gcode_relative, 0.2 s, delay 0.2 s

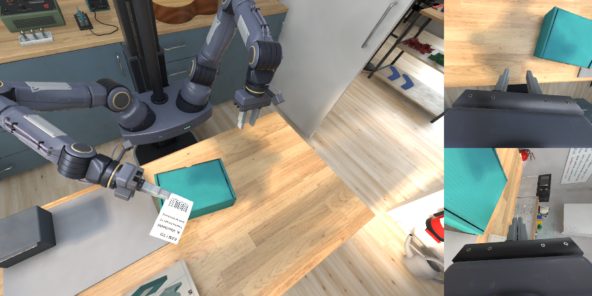R 573 -173 182, 65 69 -33, 23 23 94, 0. L 470 154 205, 14 -11 -98, -6 -99 11, 36. Base. Camera 799 -191 714, -45 35 -82, 50 86 10

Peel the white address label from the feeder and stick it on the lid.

T1 G91 G1 X-31.1 Y17.0 Z-14.9 A4.7 B-2.5 C10.0 S0.0
T2 G91 G1 X17.8 Y-42.6 Z-7.2 A1.6 B-0.1 C-2.1 S35.8
